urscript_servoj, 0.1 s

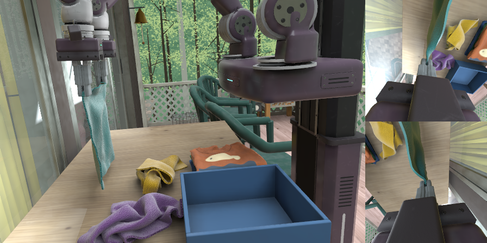R joints -8 29 16 83 -1 49 -81, 516 -125 287, 5 0 -100, 100 0 5, 5. L joints -12 27 21 79 -1 49 -77, 516 94 287, 6 0 -100, -100 0 -6, 4. Torso joints 800. Base. Camera 321 790 373, -5 -96 -26, -99 7 -8
servoj([-0.1439, 0.5053, 0.2809, 1.4509, -0.0119, 0.8507, -1.4206]) # right
rq_move(242) # right
servoj([-0.2117, 0.4728, 0.3656, 1.3792, -0.0162, 0.8613, -1.3513]) # left
rq_move(244) # left
set_torso([0.800])
set_base([0.000, 0.000, 0.0000])

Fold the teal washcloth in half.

servoj([-0.1438, 0.5054, 0.2808, 1.4507, -0.0118, 0.8512, -1.4176]) # right
rq_move(255) # right
servoj([-0.2115, 0.4731, 0.3654, 1.3788, -0.0158, 0.8621, -1.3491]) # left
rq_move(255) # left
set_base([0.000, 0.000, 0.0001])
